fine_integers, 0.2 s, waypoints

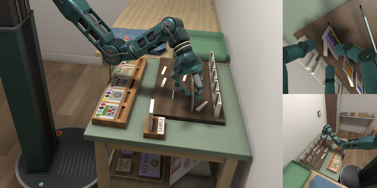R 597 -286 100, 28 -4 -96, -33 93 -14, 44, tips 0 -37 153, 16 9 153, -32 18 153. Base. Camera 376 -1119 649, 4 83 -56, 100 -2 3
59745,-28610,9983,-5153,28206,-1374,4447,0,-3703,15259,1568,905,15262,-3159,1824,15264,0,0,0

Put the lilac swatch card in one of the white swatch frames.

59748,-28616,8775,-5144,28201,-1383,4483,0,-3710,15257,1539,935,15266,-3141,1798,15256,-5,0,4
